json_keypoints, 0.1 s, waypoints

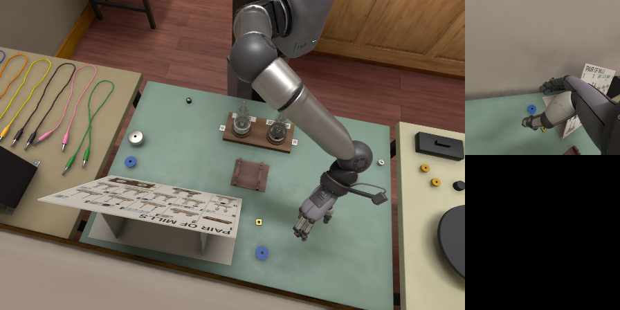R 593 -282 217, 37 -7 -93, 4 -100 9, 62, tips 13 2 105, 20 77 106, 5 77 105, -8 34 56. Base. Camera 594 -520 897, -35 20 -91, 47 88 2
{"arm": {"points": [548.6, -273.9, 328.2, 591.3, -241.0, 213.5, 594.9, -322.7, 220.7], "thumb": [13.2, 2.3, 104.6], "index": [19.7, 76.7, 105.6], "middle": [5.5, 77.2, 105.1], "ring": [-8.3, 33.6, 55.5]}, "base": [0.0, 0.0, 0.000]}

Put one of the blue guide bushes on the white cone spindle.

{"arm": {"points": [551.1, -321.4, 294.2, 579.6, -286.8, 175.9, 592.3, -365.5, 183.0], "thumb": [12.1, 4.6, 104.7], "index": [19.7, 77.7, 105.6], "middle": [5.5, 76.2, 105.1], "ring": [-8.3, 33.6, 55.6]}, "base": [-0.2, 0.3, 0.000]}
